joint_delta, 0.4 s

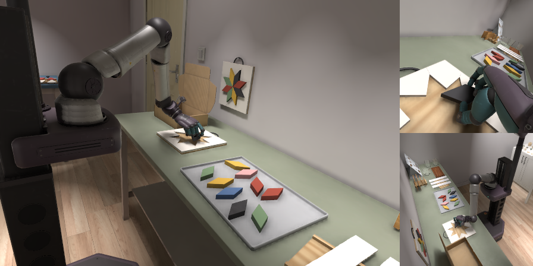R joints -24 63 17 89 98 -70 -12, 571 154 33, 35 -14 -93, 30 -92 25, 23, tips 17 20 107, 17 72 107, 6 43 67, -10 40 59, -21 40 53. Torso joints 716. Base. Camera -48 -748 465, 54 76 -35, 83 -55 8

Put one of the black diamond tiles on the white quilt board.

R576411510644366692477485t501512497i502488496m500501496r499502498l500501499
